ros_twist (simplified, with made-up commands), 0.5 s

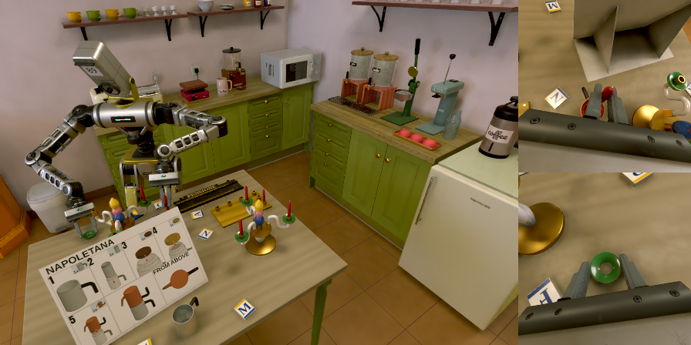R 526 -91 20, 59 37 -72, 54 -84 0, 49. L 557 296 196, 67 10 -73, 15 -99 1, 11. Base. Camera 1444 684 914, -84 -2 -55, 0 100 -3

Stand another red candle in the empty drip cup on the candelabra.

right_twist: {linear: {x: 0.000, y: 0.000, z: 0.000}, angular: {x: 0.00, y: 0.00, z: 0.00}}
right_gripper: {position: 0.039}
left_twist: {linear: {x: 0.132, y: -0.195, z: 0.041}, angular: {x: 0.00, y: 0.00, z: -0.29}}
left_gripper: {position: 0.000}
cmd_vel: {linear: {x: 0.000, y: 0.000}, angular: {z: 0.000}}
